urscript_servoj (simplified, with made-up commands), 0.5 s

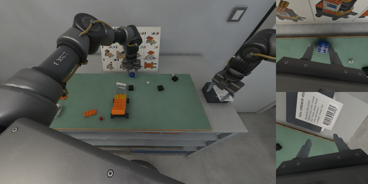R joints 105 24 -120 82 -69 17 6, 601 -249 106, 0 0 -100, -62 -78 0, 71. L joints 96 14 -128 53 -63 26 -42, 667 259 37, 0 0 -100, 8 -100 0, 45. Torso joints 774. Base. Head 19 52. Camera 122 25 584, 59 20 -78, 33 -94 0
right: servoj([1.8392, 0.4190, -2.0923, 1.4226, -1.1975, 0.3051, 0.0977])
right: rq_move(91)
left: servoj([1.6713, 0.2380, -2.2281, 0.9287, -1.0922, 0.4456, -0.7258])
left: rq_move(150)
set_torso([0.774])
set_base([0.000, 0.000, 0.0000])
set_head([0.3361, 0.9018])

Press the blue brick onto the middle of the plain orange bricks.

right: rq_move(90)
left: servoj([1.6703, 0.2376, -2.2274, 0.9271, -1.0928, 0.4456, -0.7240])
left: rq_move(236)
